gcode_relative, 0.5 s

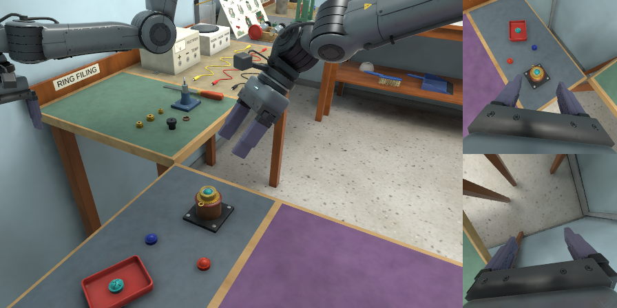R 479 -461 98, 13 10 -99, 99 -12 12, 94. L 362 61 164, 50 -36 -79, -66 -74 -8, 70. Base. Camera 855 318 515, -73 -39 -57, -47 88 1

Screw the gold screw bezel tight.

T2 G91 G1 X-19.3 Y12.8 Z12.9 A-7.4 B-2.3 C10.6 S70.3
